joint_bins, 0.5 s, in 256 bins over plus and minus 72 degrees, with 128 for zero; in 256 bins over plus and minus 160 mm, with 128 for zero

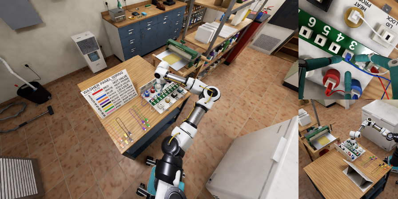R joints 70 121 -57 107 107 -90 -69, 285 -702 101, 1 2 -100, 51 86 2, 33, tips 0 -22 200, 21 11 199, -21 11 199. Torso joints 195. Base. Head -71 56. Camera 179 -79 901, 18 -53 -83, -95 -32 0

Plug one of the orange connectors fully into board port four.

124 121 152 138 149 118 182 65 128 127 128 127 128 128 128 128 128 128 128 128 128 128 128
